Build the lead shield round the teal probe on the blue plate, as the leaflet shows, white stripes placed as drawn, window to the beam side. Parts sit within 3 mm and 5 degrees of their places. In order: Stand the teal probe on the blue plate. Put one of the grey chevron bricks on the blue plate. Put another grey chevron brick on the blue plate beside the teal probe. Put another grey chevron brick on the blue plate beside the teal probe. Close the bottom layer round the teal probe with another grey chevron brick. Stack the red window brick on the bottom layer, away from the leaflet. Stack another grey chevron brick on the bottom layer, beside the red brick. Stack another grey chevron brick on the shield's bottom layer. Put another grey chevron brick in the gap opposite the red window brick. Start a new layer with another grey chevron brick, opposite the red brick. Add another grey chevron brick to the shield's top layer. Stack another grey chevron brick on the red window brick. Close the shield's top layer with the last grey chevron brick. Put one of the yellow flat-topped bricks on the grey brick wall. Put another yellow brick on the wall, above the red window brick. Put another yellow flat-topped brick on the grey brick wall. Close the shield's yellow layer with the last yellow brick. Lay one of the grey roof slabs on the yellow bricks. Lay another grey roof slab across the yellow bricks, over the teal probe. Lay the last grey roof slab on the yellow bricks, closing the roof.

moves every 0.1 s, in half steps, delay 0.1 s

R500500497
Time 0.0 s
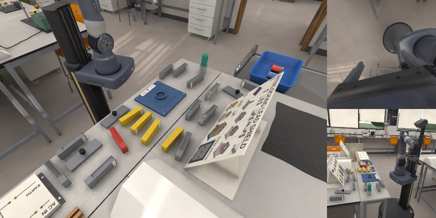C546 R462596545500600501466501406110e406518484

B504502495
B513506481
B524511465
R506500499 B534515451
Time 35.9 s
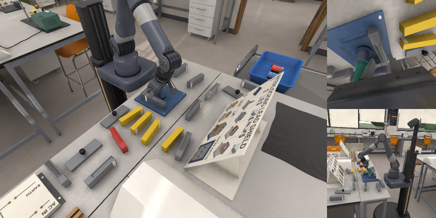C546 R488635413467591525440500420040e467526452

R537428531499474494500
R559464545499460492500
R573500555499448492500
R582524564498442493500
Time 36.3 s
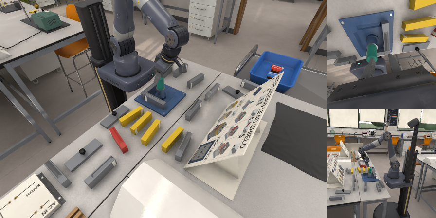C546 R498622420467593515461501408040e467523462

R583534565498440493500
R585538567498438496500
R585540567497438498500
R585538564497440500500
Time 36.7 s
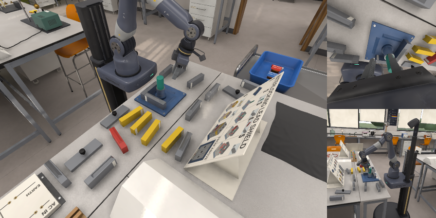C546 R517629435466594497506500400040e477525468

R586538565498440503500
R583536563497442508500
R577532558497446508500
R559528547498458506500
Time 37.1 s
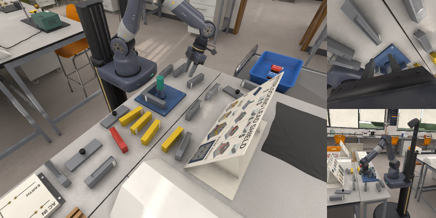C546 R536638449467592480550499413040e491532475

R542524534498470506500
R527518520499480504500
R511510508
R500504500
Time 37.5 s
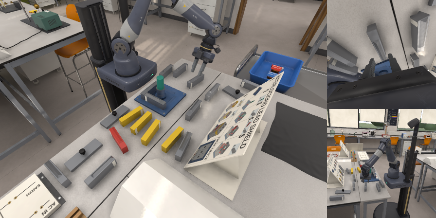C546 R545642456468591472566500425040e498536478

hold
hold
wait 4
R497498498
hold
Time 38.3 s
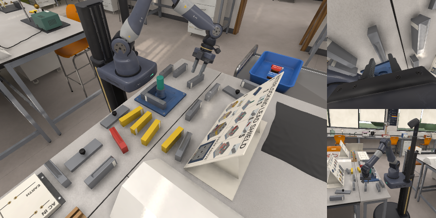C546 R545643455468591472566500425040e498536478

hold
hold
R498508499
R498518499500498500500
R497532500
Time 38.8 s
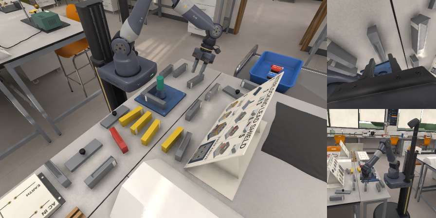C546 R545644455469591472566500425040e499537478

R497544500
R498546499
R498538499
R497528500
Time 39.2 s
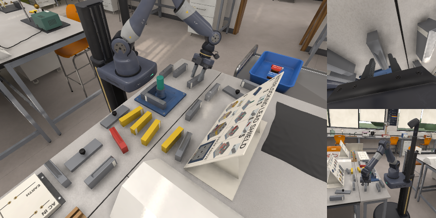C546 R545653455468591472567500426040e504541477

R499516502
R498506499
R498502499
hold
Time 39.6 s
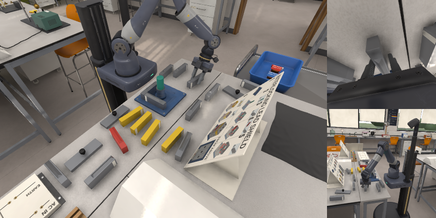C546 R545657455468591472567500426040e505542477

hold
R497498500500500500460
hold
R498498499
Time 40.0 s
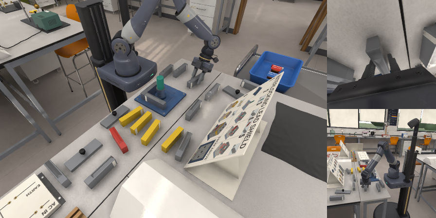C546 R545657455468591472567500426029e505542477

hold
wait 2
R498496499
R498488499
R498474496
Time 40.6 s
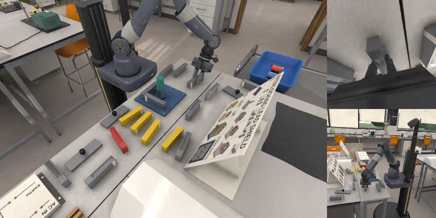C546 R545657456468591472567500426025e505542477

R491454488
R478442479500498500500
R460442460500494500500
R445454441500492500500
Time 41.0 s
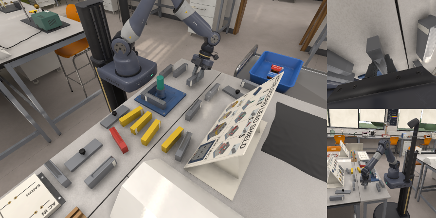C546 R542649452469591472568500427025e497536475

R435460431500490500500
R433462429499490502500
R430460427497490500500
R433462429498490499500
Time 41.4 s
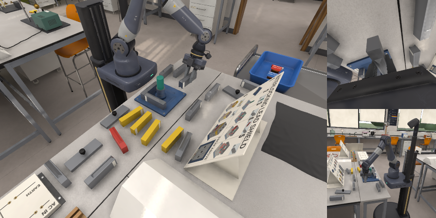C546 R528642436471591470573500432025e484528471

R433468432499490502500
R440480437499492502500
R453490449499494502500
R463496462499494502500
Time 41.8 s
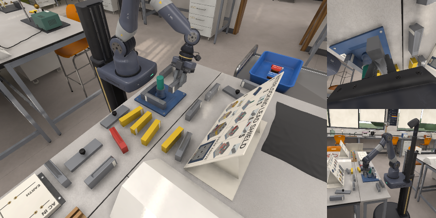C546 R514638422474591468578500437025e475525467

R480500480
R492500491
R498498499
hold
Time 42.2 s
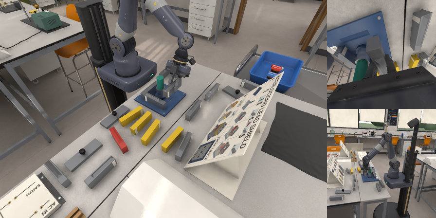C546 R510639418474591467579500439025e474525466

hold
hold
hold
R499498502
R499506502
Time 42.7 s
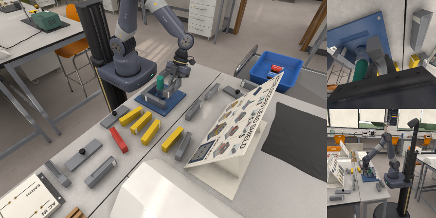C546 R510640418474591467579500439025e475525466

R499518502498500499500
R500528503
R498534503
R495532504
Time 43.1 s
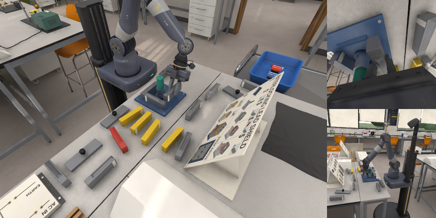C546 R510648418474591466579499439025e479528463

R493526502
R494518501
R496510502
R496500502
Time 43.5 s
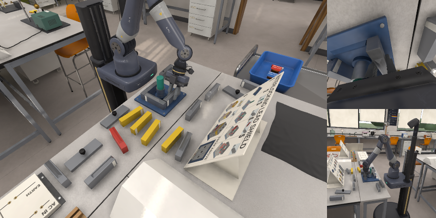C546 R509654418474591466579500439025e483530461

hold
R499494502
hold
hold
R499492502
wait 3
R497498500500500500515
hold
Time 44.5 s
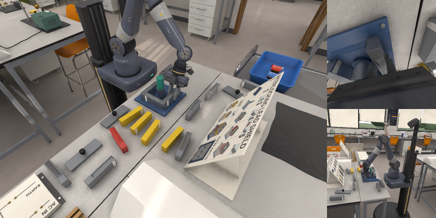C546 R509654418474590466579500439025e483530461

hold
hold
R497496500
R497486500
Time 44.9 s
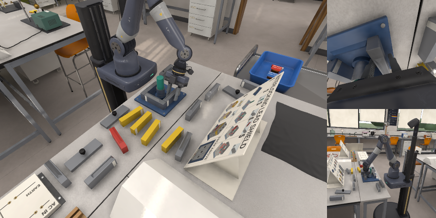C546 R509653418474590466579500439040e483530461

R500472500
R500452500501498498500
R513446502501494498500
R540456507502484497500
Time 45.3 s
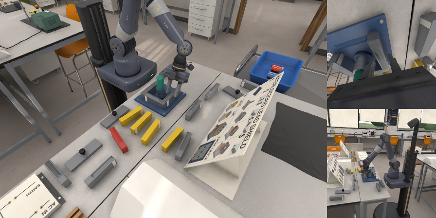C546 R510645418476591466580499440040e477526464

R570472513502472494500
R595488517502464494500
R613496520500458493500
R617500521499456492500
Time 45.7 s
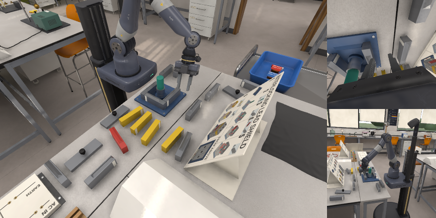C546 R527641421487592463591497459040e479527467

R616500522499454492500
R617500521496454492500
R616500520493454492500
R617500521490454493500
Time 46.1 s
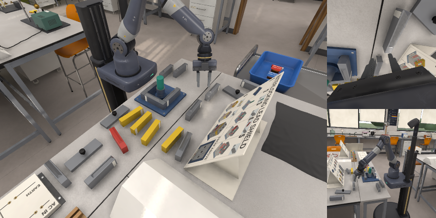C546 R557641426507591459600491498040e491532469

R616500522488456493500
R616500522486456492500
R619500522485456494500
R617498521482456494500
